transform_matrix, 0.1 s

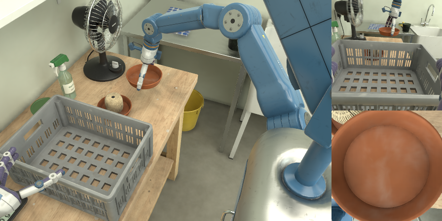R 638 -455 159, 19 2 -98, 16 -99 1, 126, tips 0 -80 142, 12 80 142, -12 80 142. L 680 116 270, -3 -100 -8, -100 3 2, 126, tips 0 75 145, 12 -74 147, -12 -74 147. Camera 231 389 893, 24 -66 -71, -93 -37 3
right matrix: 0.969 0.159 0.188 0.638 0.158 -0.987 0.021 -0.455 0.189 0.010 -0.982 0.159; gripper: 0.126; thumb: 0.000 -0.080 0.142; index: 0.012 0.080 0.142; middle: -0.012 0.080 0.142
left matrix: 0.015 -0.999 -0.034 0.680 -0.082 0.032 -0.996 0.116 0.997 0.018 -0.081 0.270; gripper: 0.126; thumb: 0.000 0.075 0.145; index: 0.012 -0.074 0.147; middle: -0.012 -0.074 0.147

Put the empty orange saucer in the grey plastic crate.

right matrix: 0.958 0.215 0.189 0.649 0.210 -0.977 0.045 -0.407 0.194 -0.004 -0.981 0.179; thumb: 0.000 -0.052 0.149; index: 0.012 0.056 0.149; middle: -0.012 0.055 0.150
left matrix: 0.013 -0.999 -0.034 0.679 -0.081 0.032 -0.996 0.117 0.997 0.016 -0.080 0.271
